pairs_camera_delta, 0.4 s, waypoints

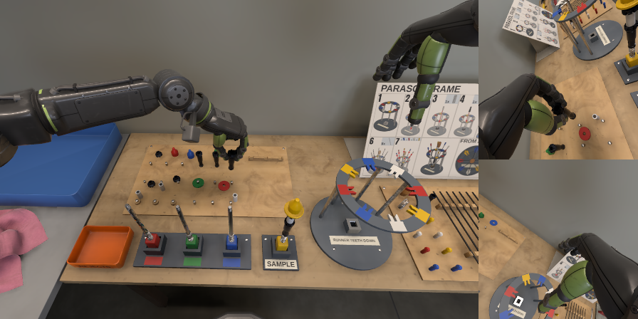R 252 -107 367, 0 66 75, 0 -75 66, 96, tips 15 -12 123, 21 106 124, 4 106 125, -13 107 122, -28 104 102. L -20 -11 587, 0 65 76, -97 18 -16, 8, tips 15 -34 124, 24 -58 126, 7 -56 125, -9 -40 58, -21 -40 52. Base. Head 0 49. Camera 618, 0 -66 -75

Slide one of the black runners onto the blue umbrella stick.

R: position x=+0 y=+0 z=+0 rotation rx=+0.0 ry=+0.1 rz=-0.1 | L: position x=+5 y=+16 z=-102 rotation rx=-0.3 ry=+2.2 rz=+2.6 grip=-8 thumb thumb_x=+1 thumb_y=-11 thumb_z=-3 index index_x=-2 index_y=+7 index_z=-3 middle middle_x=-1 middle_y=+5 middle_z=-2 ring ring_x=-1 ring_y=-1 ring_z=-1 little little_x=+0 little_y=-1 little_z=-1 | base forward=+0 left=+0 turn_left=+0.0
